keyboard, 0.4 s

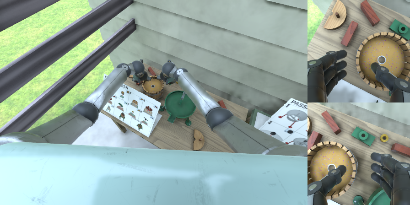R 88 721 578, 3 90 44, 100 0 -6, 48, tips 0 -34 145, 23 32 146, 0 32 146, -23 32 146. L -81 723 580, 3 91 41, 99 3 -15, 47, tips 0 33 145, 23 -32 147, 0 -32 147, -23 -32 147. Base. Camera 892, 0 88 48, 100 0 0

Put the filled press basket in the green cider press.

R> a1 f3 w2 L> a2 f4 w2 i1 q5 l1 x1
